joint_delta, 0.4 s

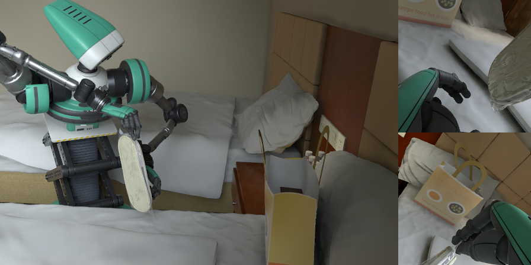R joints 167 31 -133 127 -133 18 -91, 523 47 344, 25 27 -93, 63 69 37, 0, tips 14 44 125, 25 51 126, 6 47 125, -10 43 56, -22 42 51. L joints 0 51 -36 131 135 40 -31, 450 105 72, 50 -71 -50, -82 -57 0, 49, tips 15 -15 124, 24 -78 125, 7 -79 125, -10 -40 66, -21 -39 59. Torso joints 67. Camera 1709 -420 819, -81 49 -34, 50 86 5

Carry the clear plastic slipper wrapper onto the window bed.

R432515600525532692518501t505538480i492478491m499485490r499500500l501499501 L535491490495538507470501t500500500i500499500m499499500r500500499l500500499
